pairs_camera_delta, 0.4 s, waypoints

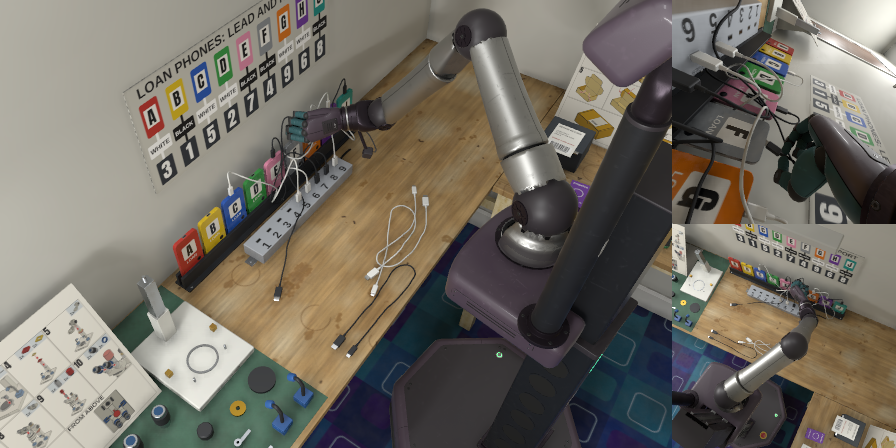R -117 -244 1505, -81 -24 53, -57 52 -63, 0, tips 17 35 105, 19 53 107, 6 43 74, -10 40 65, -21 39 59. Base. Camera 1168, 0 -65 -76

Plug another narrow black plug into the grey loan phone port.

position x=-7 y=+13 z=-2 rotation rx=-1.3 ry=-0.7 rz=+0.6 thumb thumb_x=+0 thumb_y=+6 thumb_z=-2 index index_x=+1 index_y=-6 index_z=-3 middle middle_x=+0 middle_y=+0 middle_z=-5 ring ring_x=+0 ring_y=+0 ring_z=-4 little little_x=+1 little_y=+1 little_z=-5 | base forward=+0 left=+0 turn_left=+0.0
